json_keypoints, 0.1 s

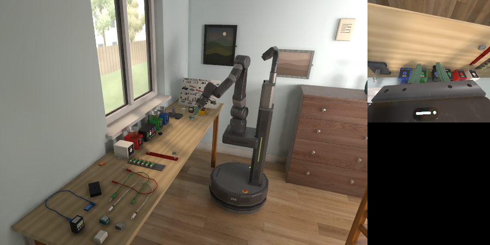R 353 339 188, 45 15 -88, -24 97 3, 38. Base. Camera -171 2033 870, 32 -86 -40, -94 -35 1
{"arm": {"points": [299.0, 321.6, 293.9, 360.1, 311.0, 187.2, 346.0, 367.0, 189.2]}, "base": [0.0, 0.0, 0.000]}

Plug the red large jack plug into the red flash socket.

{"arm": {"points": [299.0, 321.7, 293.7, 360.1, 311.0, 187.0, 346.0, 366.9, 188.9]}, "base": [0.0, 34.5, -0.002]}
